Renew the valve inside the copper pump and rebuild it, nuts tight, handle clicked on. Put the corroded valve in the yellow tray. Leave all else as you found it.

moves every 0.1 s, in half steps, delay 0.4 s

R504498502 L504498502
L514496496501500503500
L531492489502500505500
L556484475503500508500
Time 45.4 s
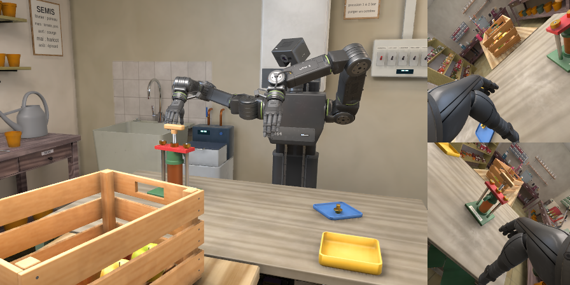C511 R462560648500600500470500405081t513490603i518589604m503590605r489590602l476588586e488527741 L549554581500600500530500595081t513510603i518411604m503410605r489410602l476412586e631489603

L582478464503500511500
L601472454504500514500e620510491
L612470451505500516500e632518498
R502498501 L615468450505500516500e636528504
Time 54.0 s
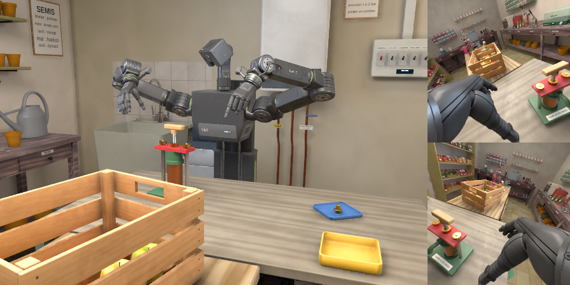C511 R425536610539590481457500410081t513490603i518589604m503590605r489590602l476588586e392513710 L516535569469594515544500590060t513511603i513412604m505464562r491466556l482467550e605515616

R501498503
R500498504
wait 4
Ri499500500m500494500r500499500
Ri498500500m500472495r500483501l501493503
Ri496500500m501453477r501456489l503469505
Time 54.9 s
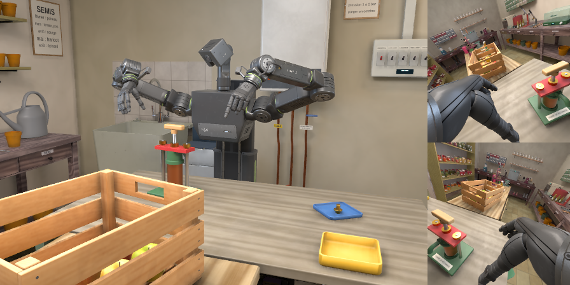C511 R425536610539590481457500410081t513490603i518589604m503590605r489590602l476588586e392513710 L515535569469594515544500590060t513511603i513412604m505464562r491466556l482467550e605515616

Ri496500500m502456463r502446464l506449489
Rm502475466r502463455l505453465
Rm501492480r501486465l504475460
Rm500498493l501496474
Rm500499495r500500496l500500493
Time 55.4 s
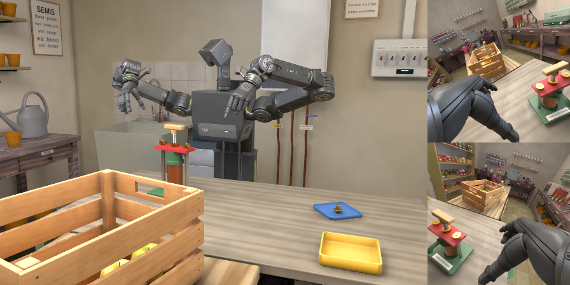C511 R425536610539590481457500410068t513490603i515589604m503552593r490559599l478569591e392513710 L515535569469594515544500590060t513511603i513412604m505464562r491466556l482467550e605515616

Rr500500498l500500498
B497501498
Rl500501498 B494501496
B494501496
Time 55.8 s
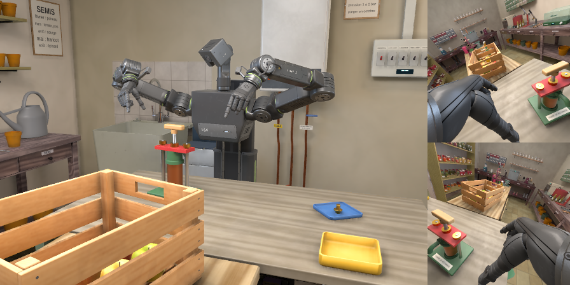C511 R425536610539590481457500410060t513489603i513588604m505537566r491534557l482533552e392513710 L515535569469594515544500590060t513511603i513412604m505464562r491466556l482467550e605515616

R503496506
hold
hold
hold
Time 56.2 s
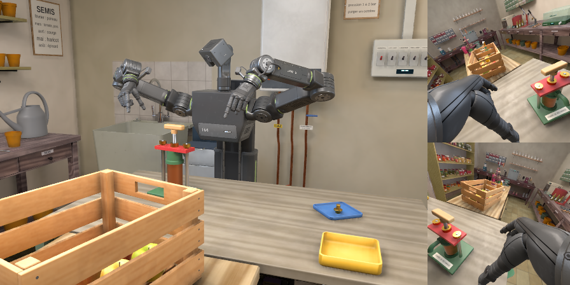C511 R425537612539590481457500410060t513489603i513588604m505536562r491534556l482533551e393513712 L515536570469594515544500590060t513511603i513412604m505464562r491466556l482467550e606515616

hold
hold
R506502501500508500500t500504501i500496501 L496504500502506501500t500496501i500504501
R509510496500516500500t500509501i500490501 L483512493502514501500t500491501i500510501
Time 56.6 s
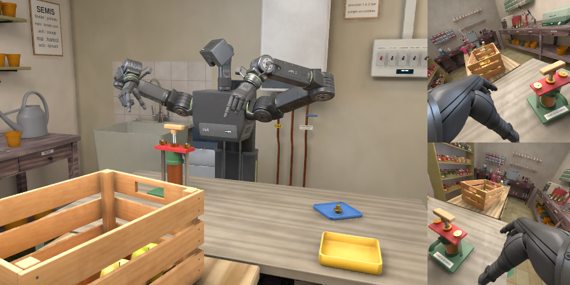C511 R425537612539590481457500410060t513489603i513588604m505536562r491534556l482533550e393513712 L515536570469594515544500590060t513511603i513412604m505464562r491466556l482467550e605515617

R516518491498528499500t500512501i500488501 L472522485504526505500t500488501i500512501
R521522486498536499500t500513500i500491499 L462530482504534505500t500487500i500509499
R527524487496542498500t500512500i500492499 L457534479506540506500t500488500i500509499
R528528485496544498500t500512500i500490500 L455536478506542506500t500488500i500510500
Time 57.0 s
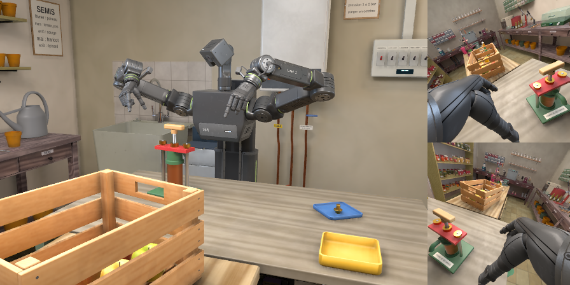C511 R426537613539590480453500412054t513493604i513583606m505536562r491534556l482533550e393513712 L514536570470594517547499588054t513507604i513417606m505464562r491466556l482467550e605515616

R531528485496546498500t500507500i500494500 L451538477507542508500t500493500i500506500
R529528484496546498500t501522497i501478497m500500498r500500498l500500498e529464450 L450538478507542508500t501478497i501521497m500500498r500500498l500500498
R529528484498548499500t500502500i500497500m501500500r500500499l501500500 L450540478507544508500t500498500i500503500m501500500r501500500l500501500
R528528485498548499500i500499500m500500501 L450538478505544507500i500501500m500500501r500500501
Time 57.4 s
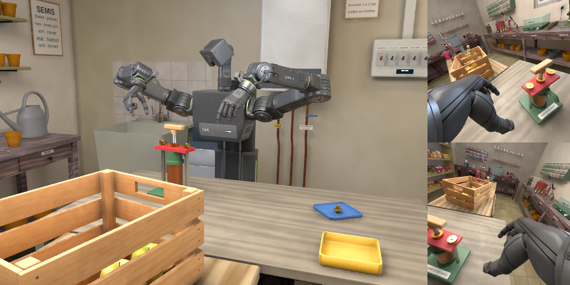C511 R430541610534589470434499425032t513508604i513570605m505536562r491534556l482533550e395510708 L507542567472592527566498575032t513492604i513430605m505464562r491466556l482467550e598517610

R531528485496548498500t499494501i499507501m500500501r500500501l500500501e550454436 L449538480505544507500t499506501i499493501m500500501r500500501l500500501e418526459
R531528485496546498500e565442437 L448536484506544506500
R531526485496546498500e581432436 L443534492505544507500
R529526484498546499500e591436435 L437532503505542507500
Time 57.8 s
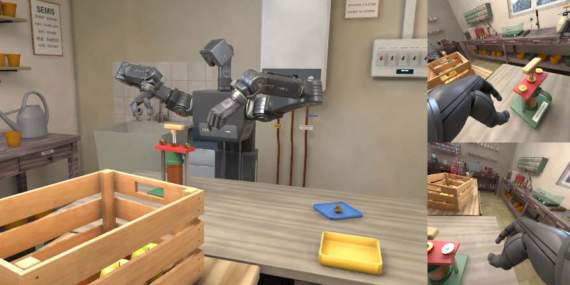C511 R434546606526589462418499443015t513520604i513558605m506536562r491534555l482533549e399505702 L500548563476590537581498558015t513480604i513442605m505464562r492466555l482467549e591520605

R533526481498548499500e594448430 L433526519503540506500
R536526478498548499500e604458428 L432520530502536505500
R540524476497548501500e615464427 L440512536501528503500
R544520471497546501500e615480427 L450508535499520502500
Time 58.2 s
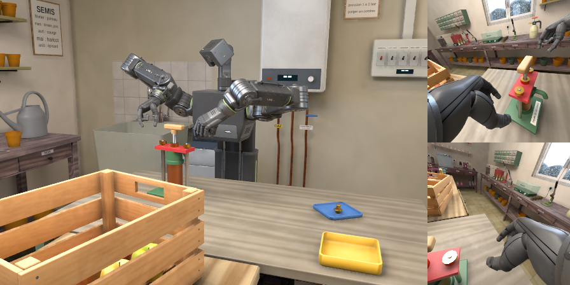C511 R439551603515588454405499468022t512515605i513563605m505536562r491534555l482533550e409496691 L491554560484588546594499534022t512485605i513437605m505464562r492466556l482467550e576524598

R552516466499544502500e613496424 L471502525499512502500
R558512463499542502500e603512425
R552510466499536502500e586520437
R541506474499526502500e564522452
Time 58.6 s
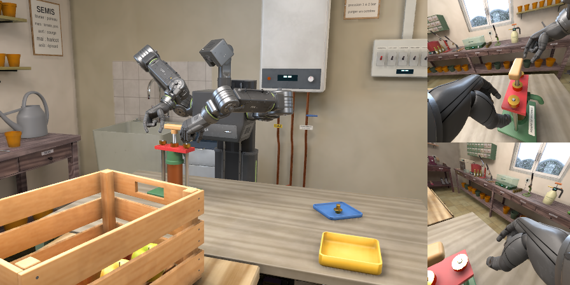C511 R444556598501587451400499497022t512515605i513563605m505536562r491534555l482533550e427487679 L479558565492586550599501514022t512485605i513437605m505464562r492466556l482467550e562528595

R523502487500514500500e536514474
L497498505
hold
hold
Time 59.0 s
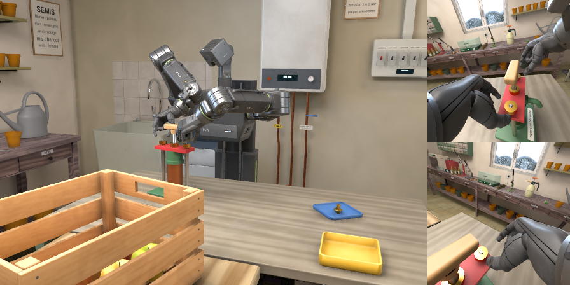C511 R453558592488587452402498521022t512515605i513563605m505536562r491534555l482533550e445487667 L477558567493587550599502510022t512485605i513437605m505464562r492466556l482467550e558529595

hold
hold
hold
hold
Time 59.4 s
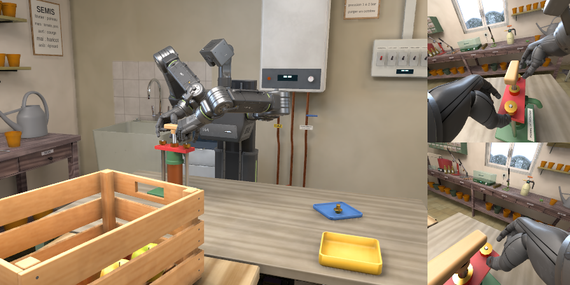C511 R455558591486587453403498525022t512515605i513563605m505536562r491534555l482533550e450489664 L477558567493587550599502510022t512485605i513437605m505464562r492466556l482467550e558529595

R496498503
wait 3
R499506497500506500500t500501500 L497504510500506500500t500499500
R497512492500510500500t500506499i500495499e518514483 L497510514500510500500t500493499i500505499l500500499
R496518486500516500500t500501500i500499500e531518476 L494518520500516500500t500499500i500502500l501500500
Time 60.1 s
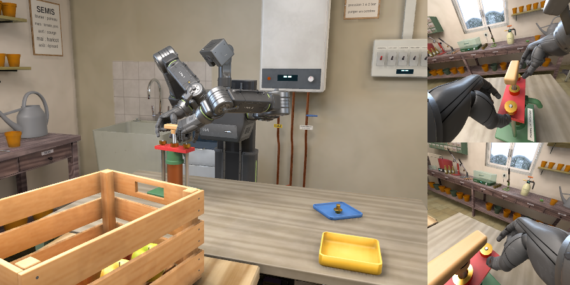C511 R455558591486587453403498525022t512515605i513563605m505536562r491534555l482533550e450489664 L477558567493587550599502511022t512485605i513437605m505464562r492466556l482467550e558529595

R495520484500518500500t501506499i501495499e535520476 L496520520500518500500t501494499i501506499r500500499l500500499
R497520485500518500500t500498500i500501500e534522475 L496518520500518500500t500502500i500499500r500499500l500500501
R498516487500516500500e528522476 L495514518498516499500r500499500
R497508492e517514484 L495508513r500500501
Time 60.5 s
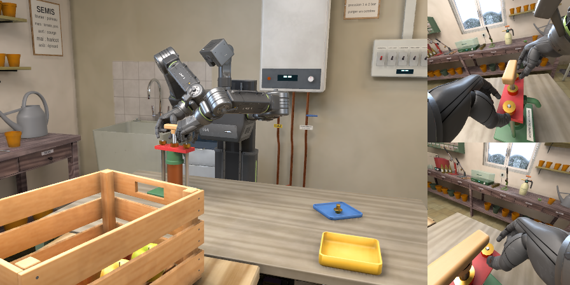C511 R454560590484587453404498529019t513518604i513561605m505536562r491534555l482533550e451490663 L477559568494587550600502507018t512482604i513439605m505464562r492466556l482467550e558529595

Li500499501
hold
Ll500500499
hold
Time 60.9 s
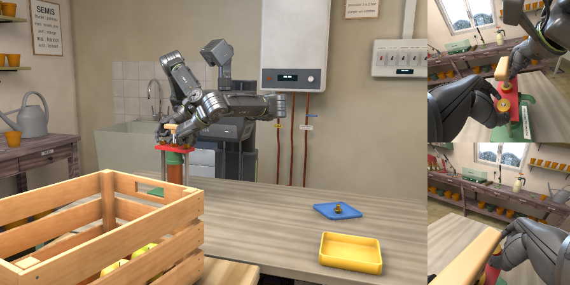C511 R454563586480587456408498538019t513517604i513561605m505536562r491534555l482533550e456493659 L476563571500587550600502497018t513482604i513439605m505464562r492466555l482467550e555531595

Rt500502500i500499500 Lt500498501i500504500
Rt500504500i500497500 Lt500496501i499506500
Lt500495500
R498500504498498499500t500504500i500497500 L500500504500498500500t500494500i500506500
Rt500503500i500497500 L500500504500496500500t500499500i501507500
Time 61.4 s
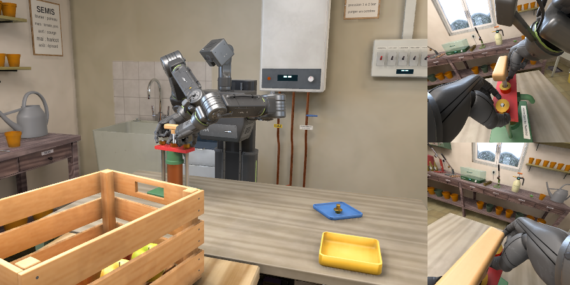C511 R454563586479587456408498539020t512517604i513562605m505536562r491534555l482533550e457493658 L476563571500587550600502496019t512483604i513438606m505464562r492466556l482467550e555531595

R498498504500494500500t500498500i500497500e487504500 L500498504500494500500i501507500
R497498505500490500500i500497500e479504500 L500498504500490500500t501495499i501505499r500500499
R497500505500480500500i500497500e466500505 L501498503500480500500t501487497i501512496m500500498r500500498l501500499
R497498505500468500500i500497500e449498511 L503498504500468500500t502480494i503518493m500500497r500500497l501500498
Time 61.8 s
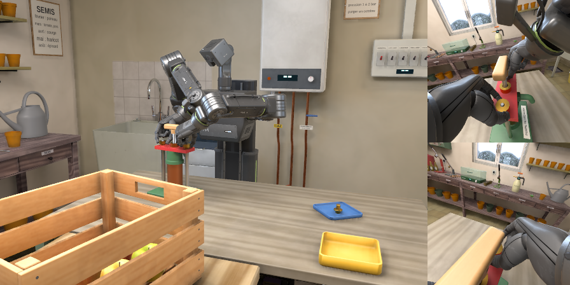C511 R454563586480587455408499538014t512520604i513558605m505536562r491534555l482533550e457493658 L476563571500587550600502497012t512479605i513445606m505464562r492466556l482467550e555531595

R497498505500448500500i500497500e432494523 L504498505500450500500t502478493i503519492
R494498503500432500500t500504500 L506498506500432500500t503477492i504520492m500500497r500500497l501500498
R494498503498418499500t501511498i501491497m500500498r500500498l501500498e395498544 L506498506500418500500t503478493m500500497l500500498
R494498503498410499500t502518496i503485495m500500497e369522546 L508496506500410500500r500500498
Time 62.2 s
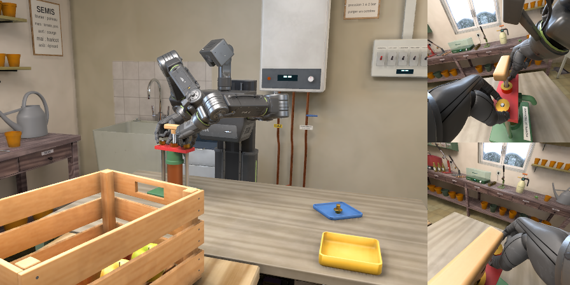C511 R453563586483587454405498531015t512518604i513556605m505536562r491534555l482533550e454493659 L476563571496587550600502504011t512479605i513447606m505464561r492466555l482467549e558531595

R494498503498406499500t502517495i503483494r500500497e357544549 L504496509499406502500i499521491m500500497r500500498l500500498e550408538
R492496503498406499500t501516495i503481493m500500497l501500498e364558552 L501496512499406502500e514376550
R491496500498412499500m500500497r500500498 L501496512499412502500t506479493m500500497r500500498l500499498e474354561
R492496498498418499500r500500498l500500498 L504498509500420500500e455372560
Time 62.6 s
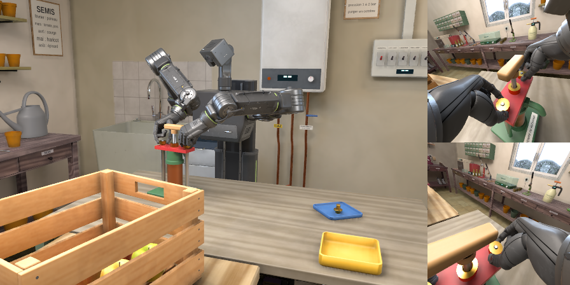C511 R453563586503587451400498491011t513522604i513555605m505536561r492534555l482533549e441491665 L476563571477587544590501544009t511477604i518447606m505464558r492466552l482467547e571527596

R494496499498420499500m500500497r500500498l500500498 L506500510501420498500e461424536
R496498500500414500500t502516495r500500498 L503498511498414499500t506479493m500499499r500499498l500499499e473486504
R496498498500410500500 L500496509496408500500e471526478
R497496496498406499500m500500498r500500498l500501498e447578510 L500496509496404500500t505482494m500499499l500499499e447524476
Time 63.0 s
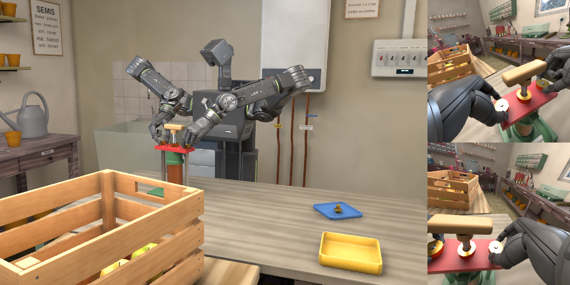C511 R453563586528587460420499440009t513523604i514554605m505537558r492533552l483533547e418499673 L476563571457587526554501584009t511477604i513447606m505463555r492466550l482466545e577508604

R497494494496406498500 L498496508497404501500e418502488
R496496495497406496500 L495496509498402499500e390476507
R497496496499408497500m500501499r500501499l500501499 L495496509498406499500r499499499e377466523
R500496496499410497500 L495496509499410497500e370460540
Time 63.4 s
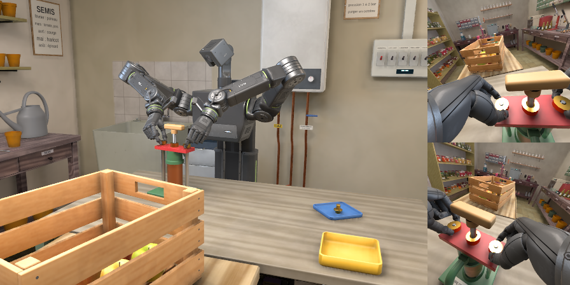C511 R453563586544588480460499408009t513524604i514555605m505537555r492533550l482533545e408504680 L477563572450587502506501600009t512476604i513445606m505463553r492466548l482465543e572500608

R502496496499420497500 L495496509499422497500e379462549
R503496499499436497500 L496496507499436497500e397470550
R502496501499456497500r500501499 L496496507498456499500e426482538
L497496505498476499500e457494521
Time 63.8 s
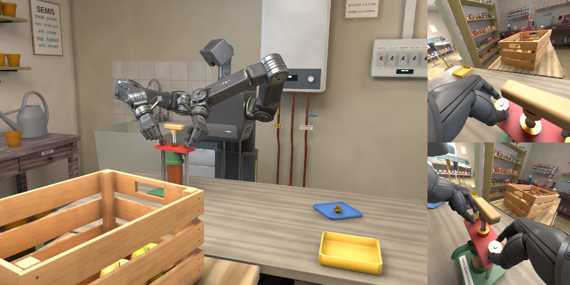C511 R453563585548587506514499401010t514523604i514554605m505537553r492534548l482534544e401523677 L477563572457586475452501587010t513477604i513446606m505462553r492465547l482465543e557498608

hold
hold
hold
R500498504500500500500t500516495r499501499
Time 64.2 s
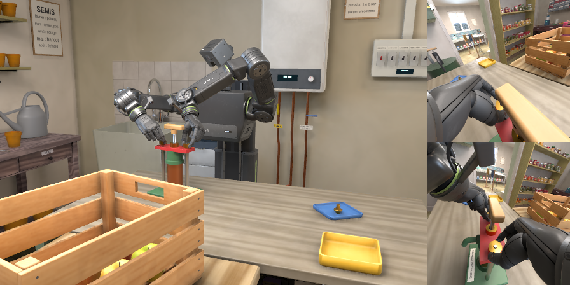C511 R453563585544587523549498413010t514523604i514554605m505537553r492535547l482535543e406533668 L477563572469587461423502564010t513477604i513446606m505462553r491465547l482465543e538492617

hold
hold
hold
Rt500510498i501489497 Lt503488497i502513496
R499496502502502501500t500502500i500498500 Lt500498500i500502500
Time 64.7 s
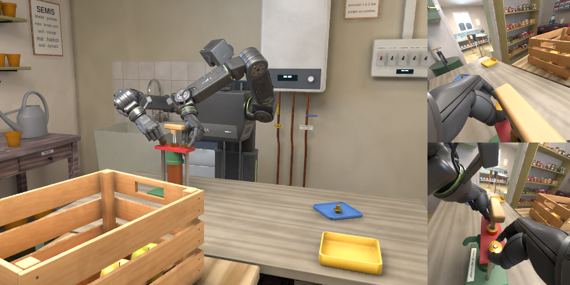C511 R453563585544587523550497413010t514523604i514554605m505537553r492535547l482535543e406533668 L477563572470587460423502564010t513477604i513446606m505462553r491465547l482465543e537492617

R499496502502504501500t500499500i500501500 L499496502500504500500t500501500i500499500
R501496503502510501500t500498500i500501500 L499496502500510500500t500502500i500499500
R500498504502520501500t500498499i500501499 L500498500500522500500i500499499
R502498505502532501500t500497500i500502500 L503500499500532500500t500503500i500499500
R501498507502550501500t499495500i500505500m500499503r500499502l500500501 L505500498500550500500t500507500i500494499m500501503r500500501l500501502
R501498507501566503500i500505500m500500505r500499503l501498503e477446551 L505500498500566500500t500505500i500493499m500501506r500501503
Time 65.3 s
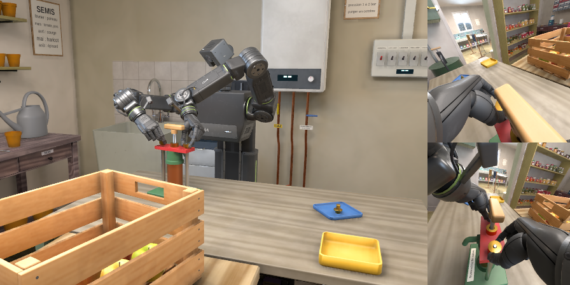C511 R453563585545587522548497412013t514522604i513557606m505537553r491536547l482535543e406533668 L477563572469587461424502565013t513478605i513443606m505462553r491465547l482465543e538492617

R503498508499580502500i499503500m500500505r500498506l501498504 L505498498500580500500i500495499m500501507r500501506l501502505e610536454
R504498509500586500500m500500505l500499502 L506498497500586500500i500499500m500500505l500500503e629568439
R506498510498590499500m500500504l500500501 L507498495502590501500m500500504l500500503e630582442
R507498508501590498500m500500504r500500502l500500501e544398512 L505498491501592503500r500500502l500500501e617582458
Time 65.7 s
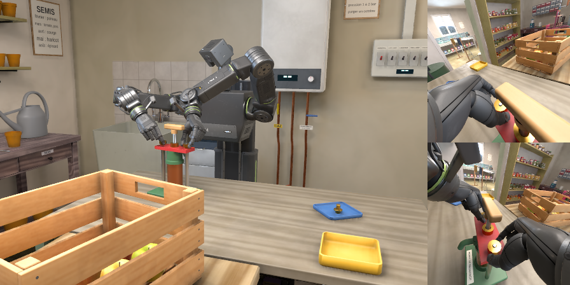C511 R452563585548587510523499403019t514518604i513561605m505537556r491535548l482534544e402528674 L476563572460587471444502583020t513483605i513438605m505463555r491465548l481466544e547491614

R504498509500592500500m500500502e545428497 L505498491501592503500i500501500m500500502r500500502l500500501e596574472
R503498508498592499500r500500502l500500501e543458478 L501498494499592502500
R502496505497594501500l500500501 L498498495499592502500r500500502l500500501
R504496505497594501500r500500502l501500501 L497498494499592502500
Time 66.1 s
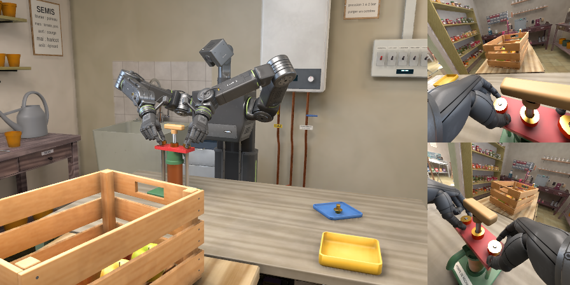C511 R453563586547587485471499404020t513516604i513562605m505537561r491533553l482533547e406508681 L476563572451587496494501600021t513484604i513437605m505464561r491466553l481466548e568503606

R507496504499594502500l501500501e576472441 L497498492499590502500
R507498504500594500500l501500501e594468437 L496496491501590503500
R508498502500594500500l500500501e604474435 L496496495501592503500
R509500505500592500500l500500501e615478436 L494496499503592504500l501501500
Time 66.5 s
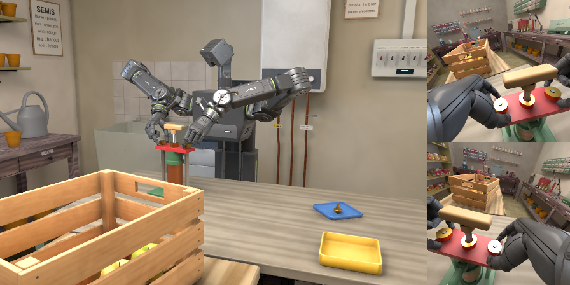C511 R453563586535587465430499428021t513516604i513562605m505537562r491533555l481533548e411502679 L476563572455587519541501591021t513484604i513437605m505464562r491466555l481466549e577510604

R509500505502588501500e626478445 L495498502500590504500
R509498505502584501500e621488451 L494498503500584504500
R507498504502570501500e606496461 L494498506499570502500l500500501
R507498504500554500500e586502471 L494498506499552502500
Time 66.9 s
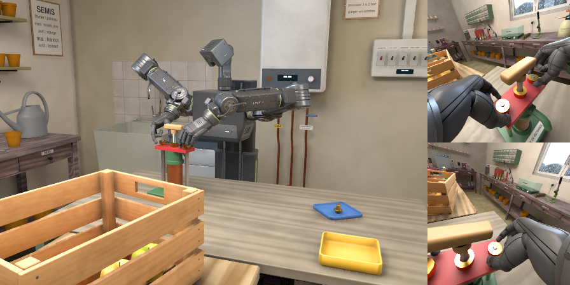C511 R453563586511587451403499475021t513516604i513562605m505537562r491534556l482533549e425497669 L476563571471587540582501558021t513484604i513437605m505464562r491466556l481466549e577523599

R503498504500530500500e556500484 L495498504500530500500
R503498504500514500500 L497500505500514500500
hold
hold
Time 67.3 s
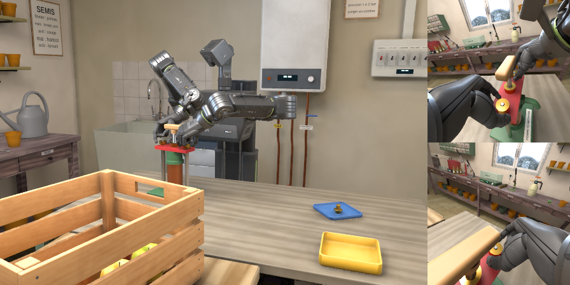C511 R453563586488587452402498522021t513516604i513562605m505537562r491534556l482533550e445494661 L476563571491587549599502514021t513484604i513437605m505464562r491466556l482467550e565532595

L499498502
hold
hold
Rt499502500i500497500 Lt500497500i500503500
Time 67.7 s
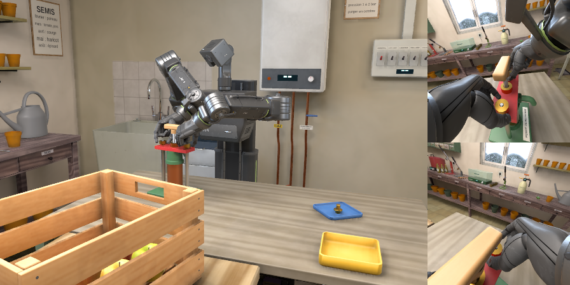C511 R454563586483587453405498531021t513516604i513562605m505537562r491534556l482533550e452493659 L476563572496586550600502504021t513484604i513437605m505464562r491466556l482467550e559533594

Rt499504500i500495500 Lt500495500i500505500
R498498504500498500500i500495500 L501498503498498499500t500495500i500505500
R498498504500496500500t500504500i500495500 L501498503498496499500t500495500i500505500
R498498504500494500500t500503500i500495500e487504500 L501498503500494500500t500496500i500505500
R498500504500490500500t500503500i500495500e479506500 L500498504500490500500t500501500i500505500
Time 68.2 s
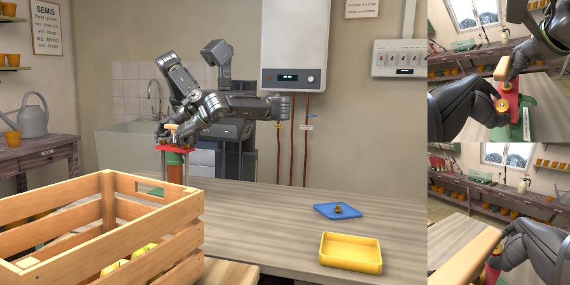C511 R454563586483587453405498531019t513517604i513561605m505537562r491534556l482533550e452493659 L476563571496587550600502504019t513483605i513439605m505464562r491466556l482467550e559533594

R496500503500482500500t500499500i500498499e466506505 L500500504500482500500t500499500i500502500
R495498504500470500500t500504499i501493498r500500499e453502511 L500500504500470500500t500493498i501506498m500500499r500500499l501500499
R495498504500450500500t501510498i502489497m500500497r500500497l500500498 L504500505500450500500t501487497i502510497m500500497r500500497l501500498
R494498503500434500500t501514496i502487496l501500498 L504498505500434500500t501485496i502512496
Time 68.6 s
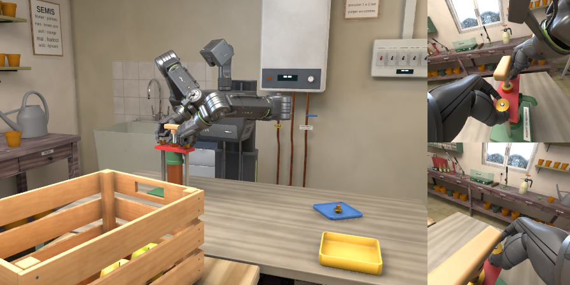C511 R454563586484587453404498528013t513521604i513556606m505537562r491534556l482533550e451493660 L476563571494587550600502508013t513479605i513444606m505464562r491466556l482467550e561533594

R494498503498420499500t501513497e408498546 L506496506498420499500m500500497l501500498
R494498503498414499500t501513497i502487496m500500497r500500498l501501498e388518549 L506498506498414499500t502486496i501512496m500500497r500500498l501500498
R494498503498410499500r500500498e371542552 L503498506500410500500r500500498
R493498501500408500500m500500497r500500498l500500498 L504498509501410503500m500500497r500500498l500500498
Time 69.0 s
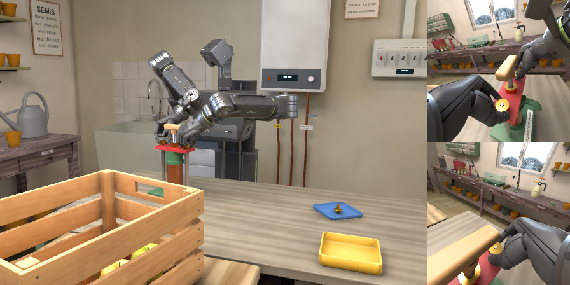C511 R453563586494587451400498508011t513521604i513554605m505537561r491534554l482533549e445493662 L476563571485587548596502528011t512478604i513446605m505464560r491466554l482467549e566532595

R494498499500408500500m500500497r500500498l500500498 L504498509502410501500e498412533
R494498499500408500500 L503498511500410500500m500500497r500500498l500500498e481430524
R494498499501408498500m500500498r500500498l500500498 L502498510500408500500e464450513
R496498498501408498500 L500496509497406501500e444460507
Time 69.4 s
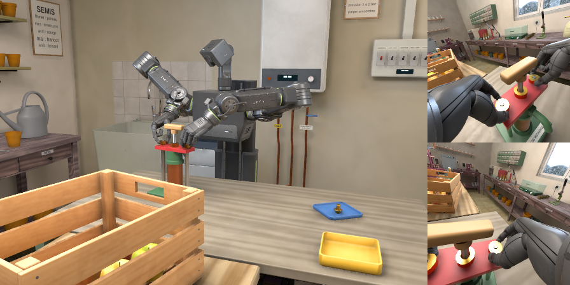C511 R453563586519587454409498458010t513523604i513554605m506537557r492534552l482534546e427494670 L476563571464587533570501571010t512478604i513446605m506463557r492466552l483467547e578522599

R497498496499410497500m500501498r500501498l500501498 L501496507497406501500t503488497m500499499r500499498l500499499e427464505
R497498494496410498500 L500496509497406501500
R497498494496410498500 L498496508500406500500e391460513
R498498495499408497500 L497498510500406500500e378452526
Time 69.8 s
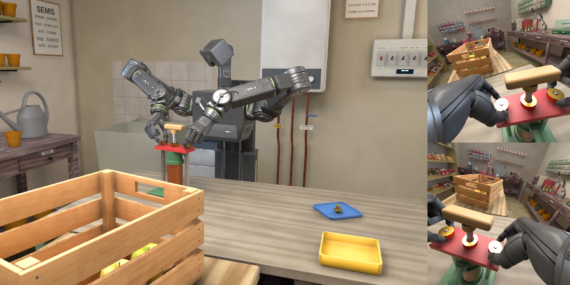C511 R453563586542588476451499413010t514523604i513555605m506537554r492533549l482534544e410503680 L477563572451587507517501599010t512476604i513445605m506463554r492466550l482467545e575507604

R500498496499412497500t500512497r500501499 L495498509501410498500m500500499r500499499l500499499e367442545
R501498498500416496500 L495498509499416497500e368446557
R503498499500432496500 L496496507499430497500e391466549
R502498501500448496500 L496496507498446499500e417482538
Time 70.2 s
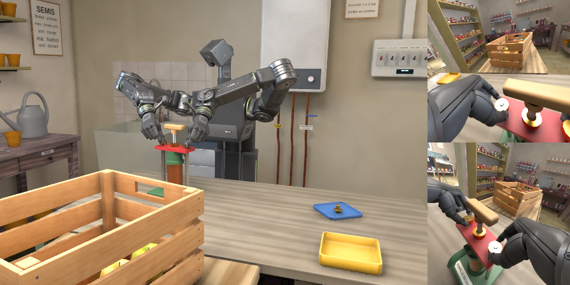C511 R453563585548588497496499400011t514523604i513554605m506538553r492534548l482535543e403514680 L477563572453587483469501595010t512477604i513445605m506463553r492466548l482466544e564503605

R504496502501468498500t498511497r500501499 L497496505500468500500e450496521
hold
R503498504
hold
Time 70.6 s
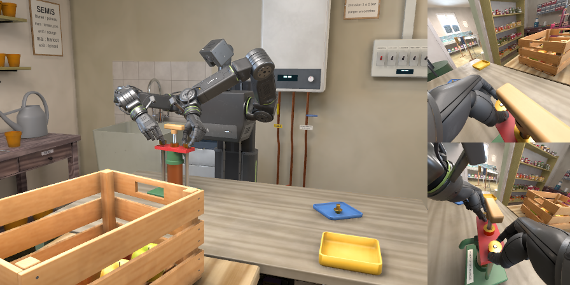C511 R453563585546587519541498409010t514523604i513555605m506538553r492535547l482535543e404530671 L477563572466587464430502571010t512477604i513446605m506463552r492465548l482465543e544493614

hold
hold
Rt499508498i501489497 Lt503490498i501510498r500499499
R501498503500502500500t500503499i501496499 Lt501497499i500503499r500499500
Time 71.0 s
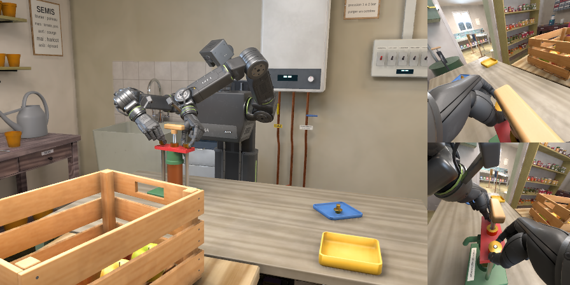C511 R453563585544587523550498414010t513523604i513555605m506538553r492536547l482535543e406532667 L477563572469587460423502564010t512477604i513445605m506463552r492465548l482465543e538492617

R501498503500506500500t500499500i500501500 L501498503500504500500t500501500i500499500r500501500
R500498504500512500500t500499500i500501500 L501498503500510500500t500502500r500501500
R500498504501520498500t500498500i500502500 L502498501500522500500t500502500i500499500
R500498504501532498500t500497500i500502500 L503498499500532500500t500503500i500499500
R500498504502550501500t500494500i500505500m500500501r500499501l500500501 L505500498500550500500t500505500i500496500m500500502r500500501l500500501
R501498507502566501500i500505499m500499505l501498502e479444548 L505500498500566500500t501504500i501495499m500500505r500501503l500500502
R503498508502580501500r500500504l500498504 L505500498500580500500i501496500l500501503e610536454
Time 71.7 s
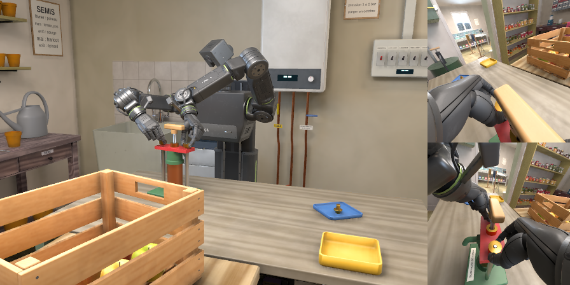C511 R453563585544587522548498412013t513522604i513557606m506538553r492536547l482535543e406532668 L476563572469587461424502565013t511478604i512443605m506463552r492465547l482465543e538492616

R504498509500586500500i500501500m500500505r500499504l500499503 L506498497500586500500i500498500m500500505r500501506l501502505e627568440
R506498510500588500500m500500505r500499506l500500502 L507500495500588500500m500500505l500501503e627584443
R506498510500588500500l500501503e550392513 L507498490499588502500l500500502
R503498511500588500500m500499503r500500504e539438498 L504500493501590503500m500501503r500500502l500500501e593570474
